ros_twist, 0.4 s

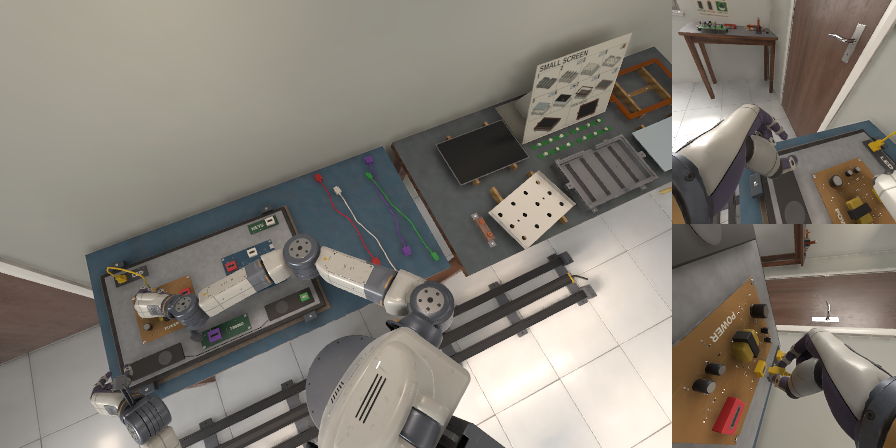R 712 146 85, 67 -30 -68, 49 87 10, 3, tips 16 33 124, 16 58 126, 6 45 62, -10 43 56, -22 42 51. L 608 338 143, 59 -35 -73, -52 -86 -1, 17, tips 16 -25 125, 15 -69 125, 6 -44 74, -10 -40 66, -22 -39 60. Base. Camera 203 11 1166, 18 -32 -93, -81 -59 4

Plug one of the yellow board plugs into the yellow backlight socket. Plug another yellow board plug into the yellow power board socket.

right_twist: {linear: {x: 0.001, y: 0.000, z: -0.011}, angular: {x: 0.02, y: 0.02, z: 0.00}}
right_gripper: {position: 0.000}
right_thumb: {thumb_x: 0.000, thumb_y: -0.003, thumb_z: 0.002}
right_index: {index_x: -0.002, index_y: 0.005, index_z: 0.001}
right_middle: {middle_x: 0.000, middle_y: 0.000, middle_z: 0.002}
right_ring: {ring_x: 0.000, ring_y: -0.001, ring_z: 0.003}
right_little: {little_x: 0.000, little_y: 0.000, little_z: 0.000}
left_twist: {linear: {x: 0.000, y: 0.000, z: 0.000}, angular: {x: 0.00, y: 0.00, z: 0.00}}
left_gripper: {position: 0.016}
left_thumb: {thumb_x: 0.000, thumb_y: 0.000, thumb_z: 0.000}
left_index: {index_x: 0.000, index_y: 0.000, index_z: 0.000}
left_middle: {middle_x: 0.000, middle_y: 0.000, middle_z: 0.000}
left_ring: {ring_x: 0.000, ring_y: 0.000, ring_z: 0.000}
left_little: {little_x: 0.000, little_y: 0.000, little_z: 0.000}
cmd_vel: {linear: {x: 0.000, y: 0.000}, angular: {z: 0.000}}
